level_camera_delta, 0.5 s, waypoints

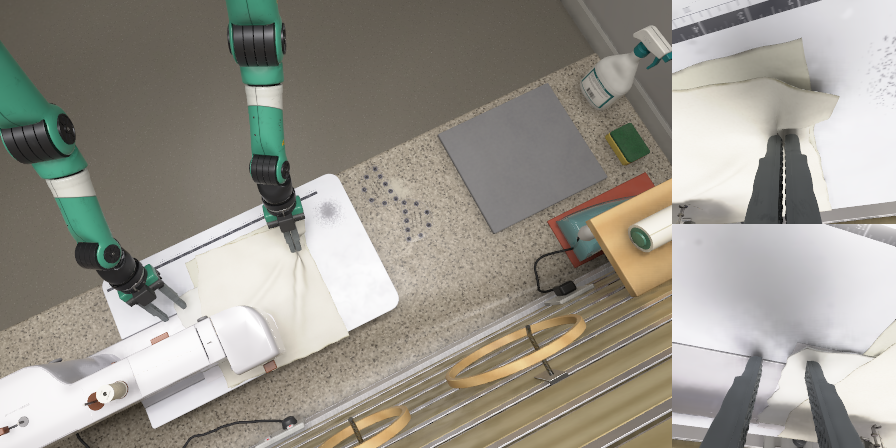R -372 1092 37, 30 87 -40, 81 -1 59, 37. L -99 1092 182, 13 87 -48, 96 0 28, 2. Base. Camera 1944, 0 98 21, 100 0 0

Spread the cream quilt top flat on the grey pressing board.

R500502501500500501499 L504478504500500500502 B500500500
